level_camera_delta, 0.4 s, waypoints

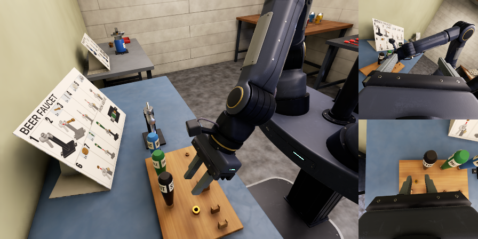R 7 386 271, -51 85 -15, -37 -6 93, 34. L 245 128 178, -60 7 80, 70 -44 56, 110. Base. Camera 1320, -4 59 80, 100 7 0

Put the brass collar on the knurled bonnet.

R506604493495503493500 L500500500500500500500 B500500500
